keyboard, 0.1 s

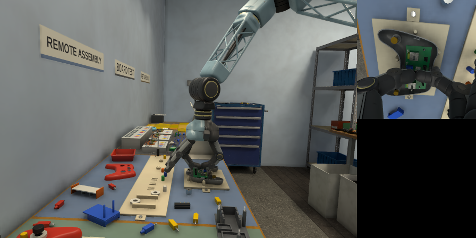R 84 264 799, -1 100 0, -100 -1 1, 0, tips 0 -14 157, 30 114 165, 0 8 159, -30 115 165. Camera 1103, 0 11 99, 100 -3 0

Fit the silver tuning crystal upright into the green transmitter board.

> r3 thumb 0 -1 0
